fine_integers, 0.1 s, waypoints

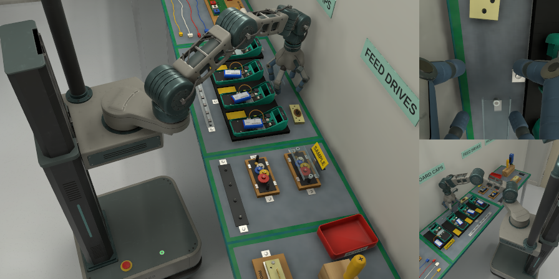R 683 29 36, 1 0 -100, -54 84 -1, 93, tips 0 -56 157, 56 0 158, 0 56 157, -56 0 157. Base. Camera -62 -957 1021, 27 62 -74, 92 -39 1
68283,2868,3551,-8759,30119,-78,9309,0,-5578,15740,5618,0,15759,0,5631,15720,-5628,0,15689,0,0,0

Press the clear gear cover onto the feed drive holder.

68118,4030,3561,-8928,30128,-11,9294,0,-5596,15703,5669,0,15743,0,5594,15717,-5657,0,15742,80,0,-15
